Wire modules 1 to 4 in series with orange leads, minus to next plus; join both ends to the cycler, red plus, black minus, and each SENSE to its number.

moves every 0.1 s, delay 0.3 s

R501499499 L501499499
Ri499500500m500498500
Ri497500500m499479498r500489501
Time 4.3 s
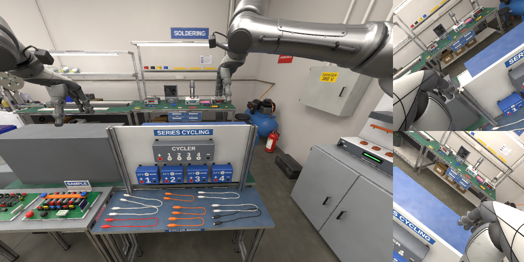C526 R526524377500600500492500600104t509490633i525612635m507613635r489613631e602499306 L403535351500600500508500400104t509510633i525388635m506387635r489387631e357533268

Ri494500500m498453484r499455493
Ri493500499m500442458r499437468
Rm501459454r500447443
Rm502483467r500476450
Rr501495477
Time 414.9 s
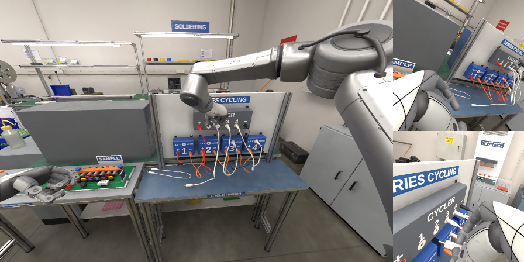C526 R523560389496590544596492525000t518540622i519560623m507549567r489547560e572497317 L410579316588547496500491400011t517469622i518430623m507453580r489457571e362613230

R507512505t502514494i502487494
R502503501500501500500t502514493m500499500
Rt502514494i501487493m500500501
Rt502514494i501486492r500499501
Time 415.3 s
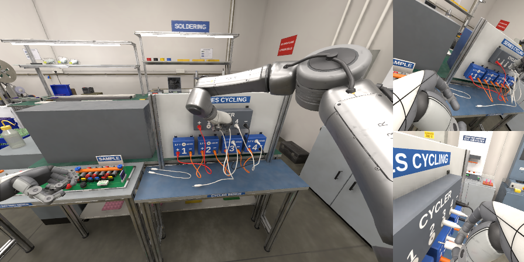C526 R531571396504589545599491509000t518540622i521561624m507549566r489547559e570506322 L410579315588547496500491400011t517469622i518430623m507453580r489457571e362613229

hold
hold
hold
hold
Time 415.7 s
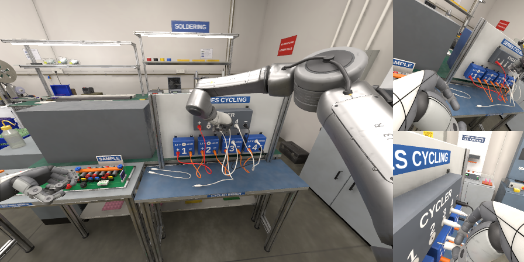C526 R531571396504589545599491509000t518541622i521561624m507549567r489547560e570506323 L410579315588547496500491400011t517469622i518430623m507453580r489457571e362613229

hold
R501499500501505500500
R500498501501510500500
R499499502501511500500
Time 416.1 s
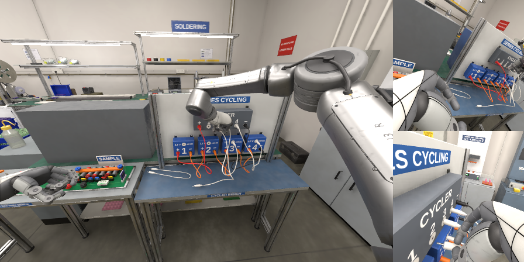C526 R531571396504589545599491509000t518541622i522561625m507549567r489547560e570506322 L410579315588547496500491400011t517469622i518430623m507453580r489457571e362613229

R499499502501510500500t503515493i500484490
R500499501501507500500t503514494
Rt503513494i498485491
Rt501512496
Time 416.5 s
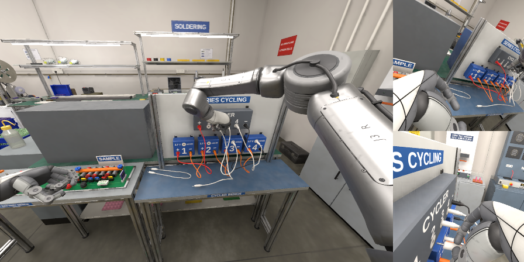C526 R531570397510589545599491496000t518541622i522561625m507549567r489547560e566507324 L410579315588547496500491400011t517469622i518430623m507453580r489457571e362613229

Rt501515494i496488494
Rt499498502i493502503m499498513r500497511
Rt499498501i494501501
Rt501511496i500489494m500499508r500498507
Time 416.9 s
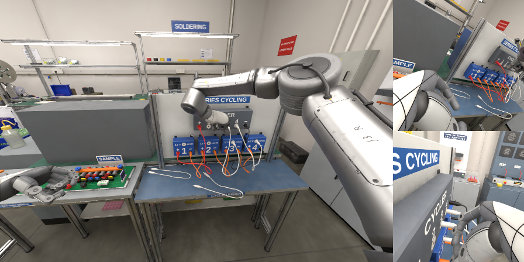C526 R531570398512588545599491491000t519546621i525555622m507549567r489547560e563509325 L410579315588547496500491400011t517469622i518430623m507453580r489457571e362613229

Rt503525487i505478484m500500498r500501498
Rt503523488i505479485r500500497
Rt503515492i503485490m500500497r500500497
Rt502509496i502491494m500500497r500500497
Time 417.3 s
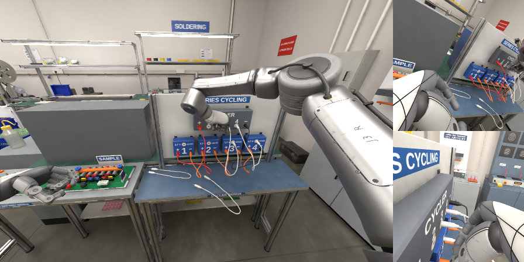C526 R531570398512588545599491492000t519546621i520556623m507547578r489544569e563509325 L410579315588547496500491400011t517469622i518430623m507453580r489457571e362613229

Rt501503499i501497498m500500497
Rt500499500i500502500m500500497r500501497
Rt500499500m500500497r500501497
Rt500499500m500501498r500501498
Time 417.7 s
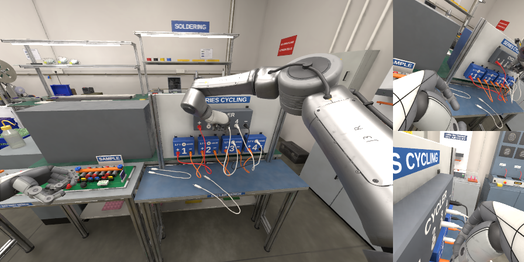C526 R531570398512588545599491492000t519546621i520556623m507547574r489544565e563509325 L410579315588547496500491400011t517469622i518430623m507453580r489457571e362613229

Rm500501500r500500501
Rt502510495i502490494m500500502r500500502
R501498496500499500500t503515493i503485491r500500502
R502489484500495501500t502508496i502493495m500500503r500500503
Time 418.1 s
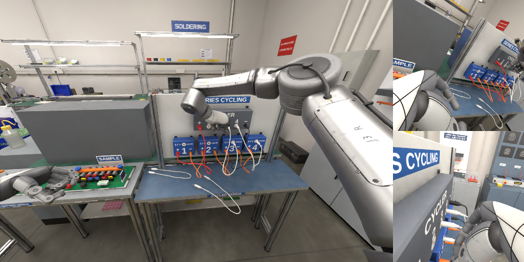C526 R531570398512588545599491492000t519544621i520558623m507548571r489545562e563509325 L410579315588547496500491400011t517469622i518430623m507453580r489457571e362613229

R502482470500491501500t499493500i499507500r500499505
R501486458500488501500t497484502i498516502m500500502r500499506
R500498452499487501500t497483503i497516503m500500506r500499505
R498510452499487501500t498489502i498510502
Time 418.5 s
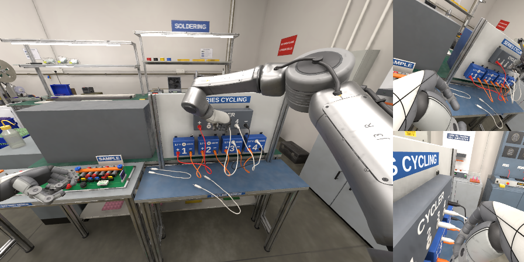C526 R531567391508588546600491499000t519545620i521557621m507548574r489545567e569503321 L410579315588547496500491400011t517469622i518430623m507453580r489457571e362613229

R496517454499487501500t499497500i499502500m500500504
R496522455498487501500
R495526458498487501500t500501500i500499500
R494530461498487501500t500501500i500499500
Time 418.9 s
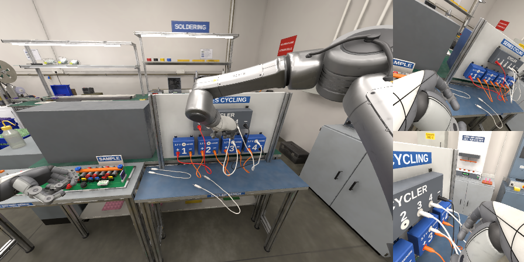C526 R529568374499588547598492516015t516529622i518573624m507547580r489544571e577499317 L409579316588547496500491400011t517469622i518430623m507453580r489457571e362613230

R493534464498487502500i500499500e499507505
R492537467499487502500t500501500i500499500
R491539471499487501500t500501500i500499500
R491541476499487501500
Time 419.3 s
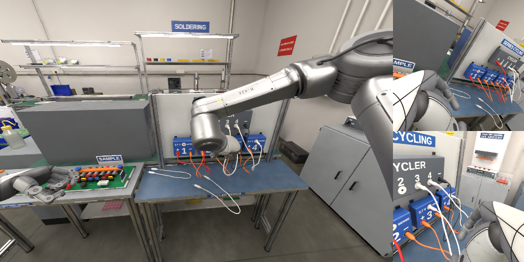C526 R526583354487589544592494538013t516530622i518572624m507547580r489544572e582500317 L409579316588547496500491400011t517469622i518430623m507453580r489457571e362613230

R490544481499486501500t500501500
R490546488499486501500
R489545496499487501500
R488545505499487501500e491530515
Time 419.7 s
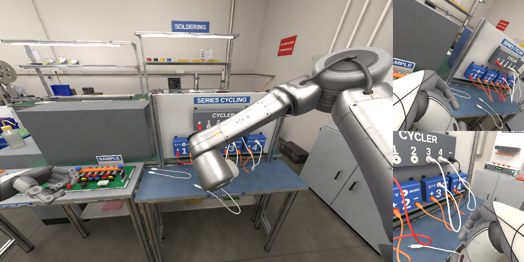C526 R521601344477589540582496556012t516531622i518571624m507547580r489544572e576509323 L409579316588547496500491400011t517469622i518430623m507453580r489457571e362613230

R488543514499487502500e494529511
R490539523499487502500
R491533532500487501500
R493525540500487501500
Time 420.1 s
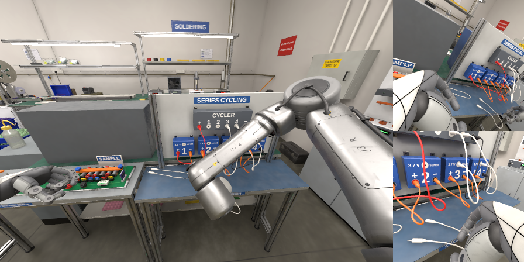C526 R515619344470589534571498570011t517531622i518571624m507547580r489544572e572519329 L410579316588547496500491400011t517469622i518430623m507453580r489457571e362613230

R494518544500487502500
R496510542500489502500e510506500
R498505536501491501500e504503500
R500500521
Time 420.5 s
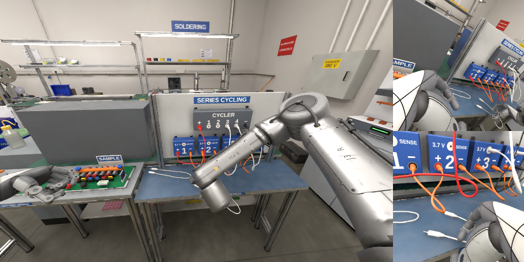C526 R510634361461589525554500584011t517531622i518571624m507547580r489544572e576530331 L410578315588547496500491400011t517469622i518430623m507453580r489457571e362613230

R502498508
hold
R502498500500500500500
R501499500
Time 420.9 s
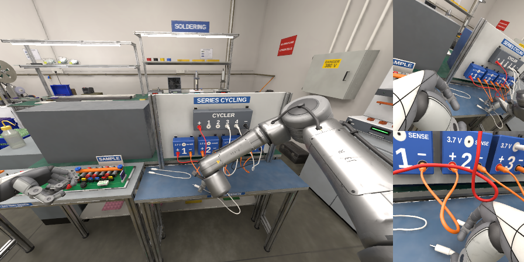C526 R509636370459588522547500588011t517531622i518571624m507547580r489544572e577531331 L409579315588547496500491400011t517469622i518430623m507453580r489457571e362613229

hold
hold
hold
R495506502501499500500
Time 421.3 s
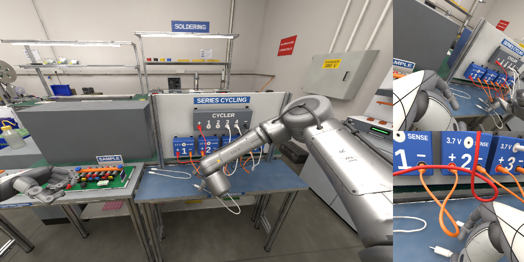C526 R509636371459588522547500588011t517531622i518571624m507547580r489544572e577531331 L409579315588547496500491400011t517469622i518430623m507453580r489457571e362613229

R489513505t501504499i501496498m500500499r500500499
R490514505t500501500i500499500m500500501r500500499
R494512503t501503499i500498499m499500500
R497509501t502508498i501493498m500500498r500500498
R499507500t500501500i499500500m499500500r500500501
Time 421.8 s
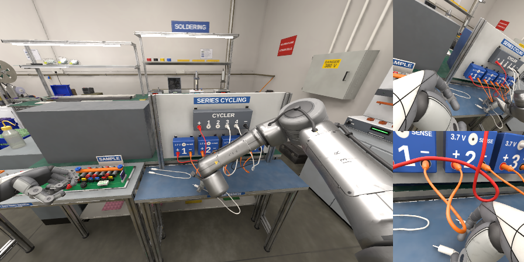C526 R506639372459588522546500589010t517532622i518570623m507547580r489544571e575534332 L409579315588547496500491400011t517469622i518430623m507453580r489457571e362613230

R500504499t499497501i499502501m500500501r500500501
Ri499504502
hold
Rt499496502i499502502
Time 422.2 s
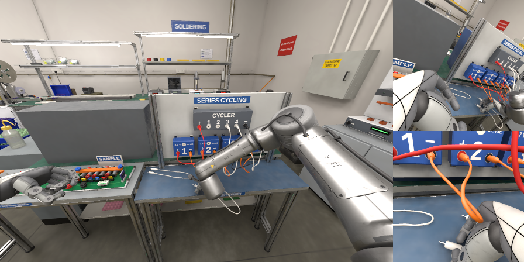C526 R504644373459588522546500589003t518537621i519566622m506547579r489543571e572538334 L410579315588547496500491400011t517469622i518430623m507453580r489457571e362613229

hold
Ri499503502
hold
Rt500499501i500501501
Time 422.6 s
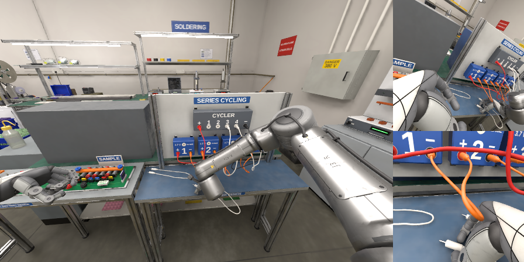C526 R504644373459588522546499589007t517534621i518568623m507547580r489544571e572538334 L410579316588547496500491400011t517469622i518430623m507453580r489457571e362613230

Rt500503501i500496501
Rt501504500
Rt501505500i501495500
R501502499t501505500i501494500
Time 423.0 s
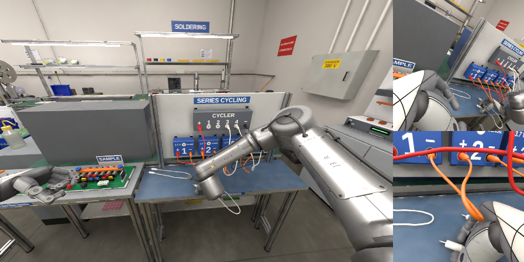C526 R504644373459588522546499589007t517534622i518568623m507547580r489544571e572538334 L410579316588547496500491400011t517469622i518430623m507453580r489457571e362613230

Rt501504500
Rt500501499i500499499
Rt500505498i500496497m500500498r500500498
Rt501508497i501492496m500500496r500500497
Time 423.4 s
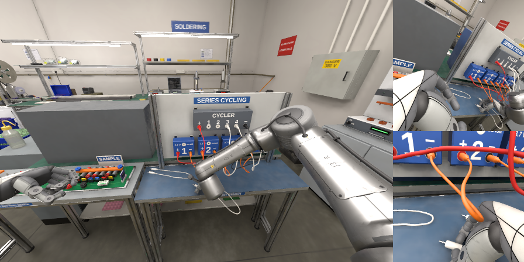C526 R504644373459588522546499589001t518538622i519563624m507547580r489544571e572538334 L410579316588547496500491400011t517469622i518430623m507453580r489457571e362613230

Rt500509497i501491496r500500497
Rt500509497m500500497r500500497
Rt500509497m500500497r500500497
Rt500508498m500500497r500500497
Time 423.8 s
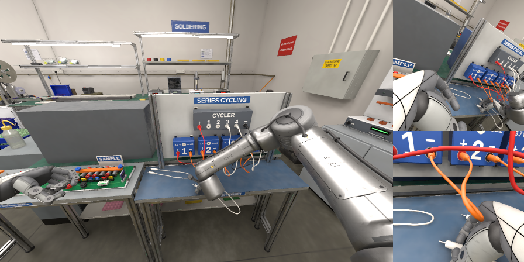C526 R504644373459588522546499589000t518539621i519562623m507547577r489544569e572538334 L410579316588547496500491400011t517469622i518430623m507453580r489457571e362613230

Rt500508498m500500497r500500497
Rt500508497m500500497r500501497
Rt500508497m500500497r500501497
Rt500508497m500500497r500501497
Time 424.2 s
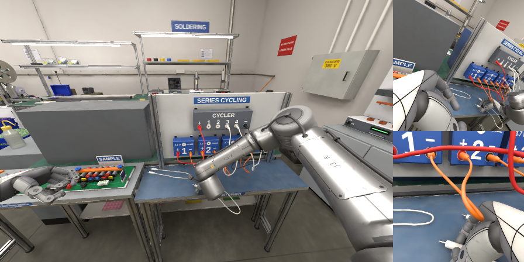C526 R504644373459588522546499589000t518540622i519562623m507547574r489544565e572538334 L410579316588547496500491400011t517469622i518430623m507453580r489457571e362613230

Rt500508498m500501497r500501498
Rt500508498
Rt500508498r500502499
Rt500508497m500501499
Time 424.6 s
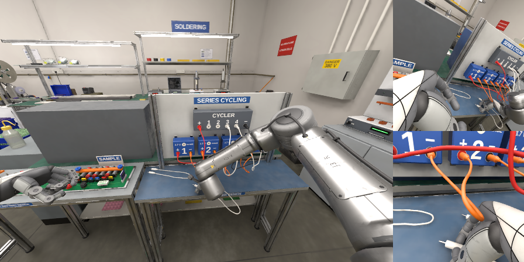C526 R504644373459588522546499589000t518540621i519562623m507547570r489545561e572538334 L410579316588547496500491400011t517469622i518430623m507453580r489457571e362613230

Rt500508497
Rt500508497
Rt500508498
R501498499500499501500t500508498
R501494498t500508498
R502488488499502501500t500507497i501493497
R503482475498506502500t500504498i501496498
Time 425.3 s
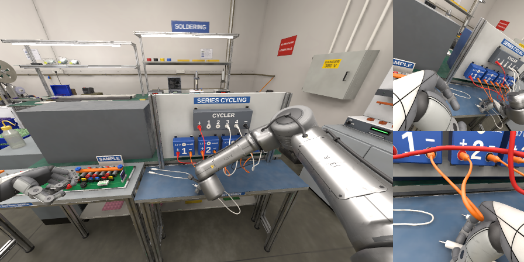C526 R504644373458588522546500589000t518540622i519562623m507549568r489547560e572538334 L410579316588547496500491400011t517469622i518430623m507453580r489457571e362613230

R504476465498511503500t500503499i501497499m500500501e500485497
R505472458497515504500t500505498i501496498r500499501e500483497
R509467461496516505500t500506498i501494498e503480494
R512461469495517505500t500507498i501493497
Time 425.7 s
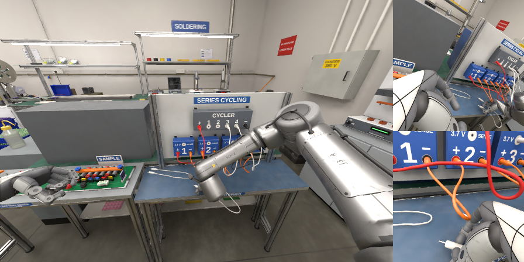C526 R505638366457588523551502586000t518539622i519562623m507549568r489547560e574535333 L409579315588547496500491400011t517469622i518430623m507453580r489457571e362613229

R515455479495517505500t500508498m500500499r500500499
R518452490496517505500t500509497i501492496
R521453501496517505500t500508497
R523454510495517505500t500509497i501491496
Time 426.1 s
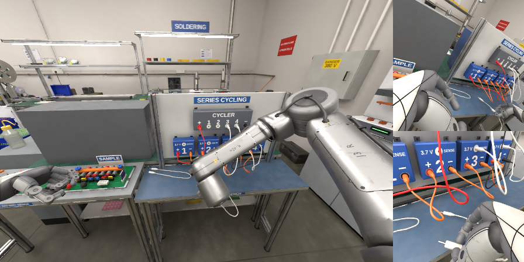C526 R510619351457586529572513568000t518540622i519562623m507549568r489546561e579522328 L410579315588547496500491400011t517469622i518430623m507453580r489457571e362613230

R521456519495517505500t500509497i502491496e525478481
R517457526496517505500t500509497
R513463533496517505500t500509497
R510471539496517505500t500509497
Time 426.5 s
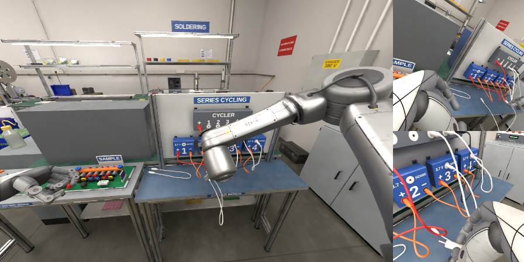C526 R519600355459585535586522546000t518540622i519562623m507549567r489546560e590512320 L409579316588547496500491400011t517469622i518430623m507453580r489457571e362613230

R505485545497517505500t500509497
R500499548497517504500t500509497
R496511547498512503500t500509497
R493519544499506502500t500509497
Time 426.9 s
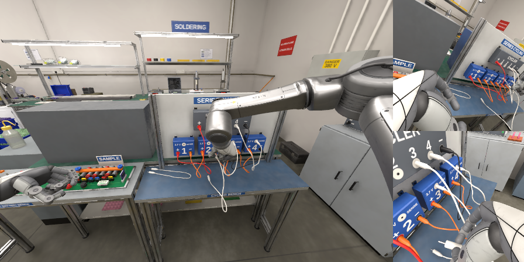C526 R523588370462584539592530524000t518540622i520562623m507549567r489546560e593509318 L409579316588547496500491400011t517469622i518430623m507453580r489457571e362613230

R495519535501503501500t500509497
R497515526t500509497
R498509514t500509497
R500503504t500509497
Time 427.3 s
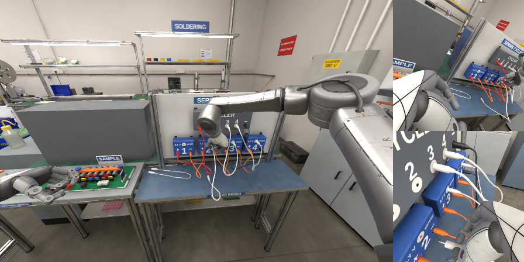C526 R521593390465585541594534508000t518540622i520562623m507549567r489546560e585517324 L409579315588547496500491400011t517469622i518430623m507453580r489457571e362613229

Rt500508497i501492496
Rt500505498i500495498r500501500
Rt500503499i500496499m500500501r500500501
Rt500504499m500499502
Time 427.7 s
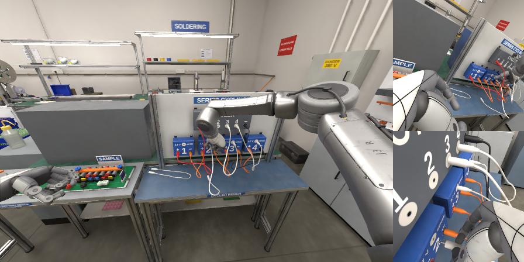C526 R520596396465584542594534508000t518540622i520562624m507549567r489546560e581522327 L409579315588547496500491400011t517469622i518430623m507453580r489457571e362613229

Rt500504499r500499502
R500499501500501500500t500505498i501495497
R499500505499503500500t500506498i501493497
R499500506t500506498
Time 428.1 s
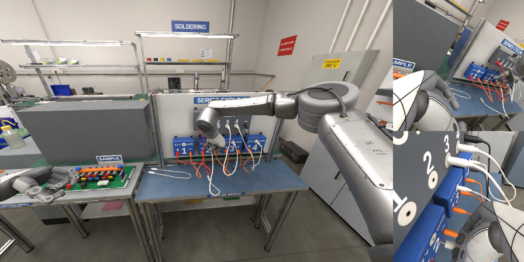C526 R520597396465584542594534509000t518540622i519563624m507548569r489546561e581522327 L409579315588547496500491400011t517469622i518430623m507453580r489457571e362613229

R500499506499501500500t500506498r500500499
R501499504
R501498503499500500500
R501498503498499500500
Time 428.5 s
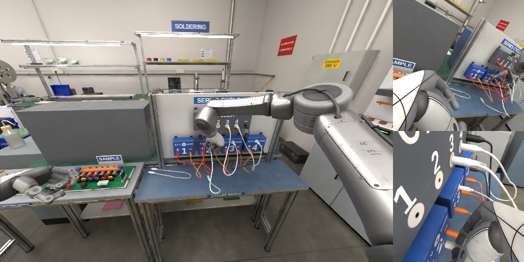C526 R519597398467584542594534505000t518540622i519562624m507548569r489546562e579523328 L409579315588547496500491400011t517469622i518430623m507453580r489457571e362613229

R501499503
R500499503t500506498m500501499r500501500
R500499503t500508497i502492496
R501499502t500509497i502491496r500501499
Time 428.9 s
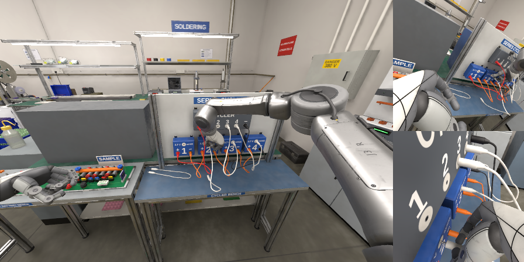C526 R519597400467586540594534505000t518540622i519562624m507548569r489546561e578523329 L409579315588547496500492400011t517469622i518430623m507453580r489457571e362613230

R501499501t500510497i502491496
Rt500511496i501490495
Rt500512495i501489494
Rt500512495m500500499
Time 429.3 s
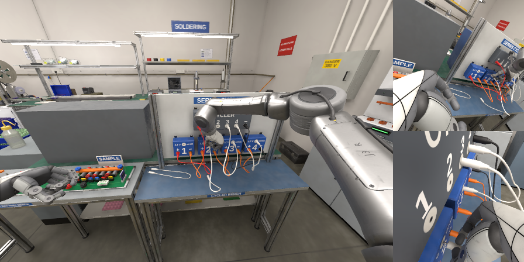C526 R519597400467586540594534505000t518540622i520561624m507549568r489547561e577524329 L409579315588547496500491400011t517469622i518430623m507453580r489457571e362613230

R501499501t500511495i502490495
R501499502t500510496i502491496
Rt500509496
R500500502t500509496
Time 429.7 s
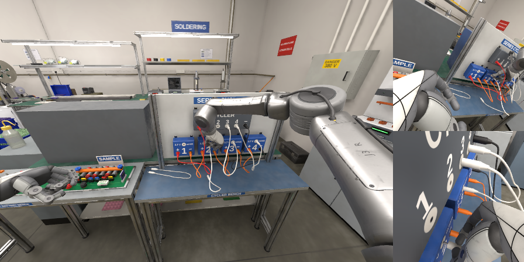C526 R519597401467586540594534505000t518540622i519561623m507549568r489547560e577524329 L409579316588547496500491400011t517469622i518430623m507453580r489457571e362613230

R500500503t500509496i501492496
Rt500508497
Rt500508497i501492497
Rt500508497
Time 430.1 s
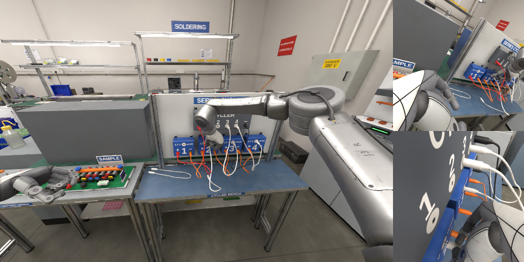C526 R519597401467586540594534505000t518540622i519561623m507549567r489547560e577524330 L409579316588547496500491400011t517469622i518430623m507453580r489457571e362613230

Rt500508497i501493497
Rt500508497
Rt500508497
Rt500504499i501497499
R501500499t500499500i500500501e497498500
R501500498i500501500
R500500498t500499500
